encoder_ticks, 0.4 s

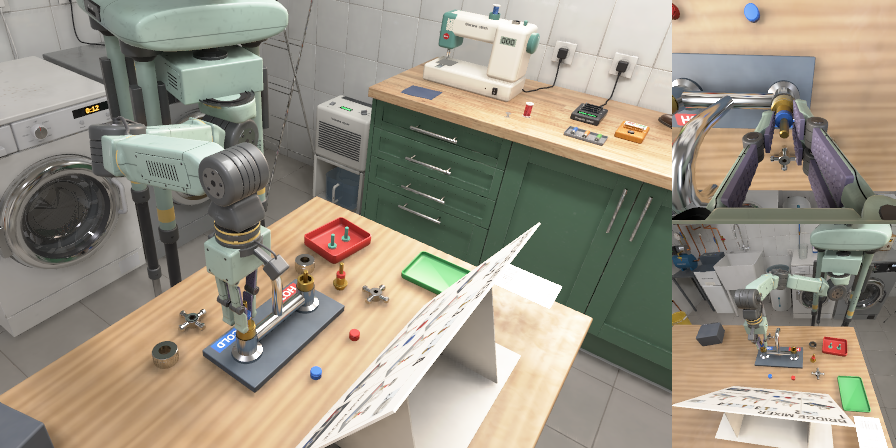R joints 65 107 -79 76 -76 104 -3, 748 -240 102, 1 -1 -100, 31 -95 1, 19. Torso joints 599. Base. Camera 1291 -498 681, -65 52 -56, 59 80 6
2786,3266,1152,2916,1182,3233,2009,19,599,0,0,2048

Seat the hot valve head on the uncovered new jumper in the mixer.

2786,3266,1151,2916,1182,3232,2009,29,599,0,0,2048
